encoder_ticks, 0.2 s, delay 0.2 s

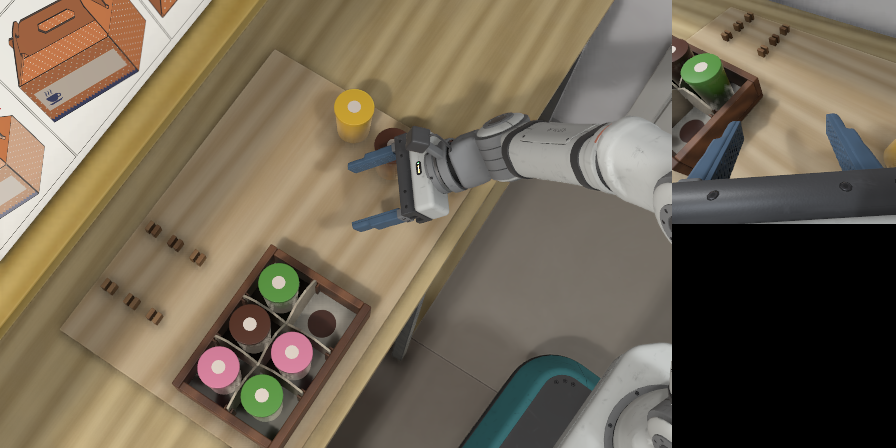R joints 18 21 127 -87 -45 -140, 580 -4 125, 60 54 -59, 67 -75 0, 75. Torso joints 422. Base. Camera 313 392 1334, 21 -27 -94, -79 -62 0
2251,2287,3497,1061,1541,460,75,422,0,0,2048

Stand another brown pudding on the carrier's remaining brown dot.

2380,2306,3463,975,1512,490,75,422,0,0,2048
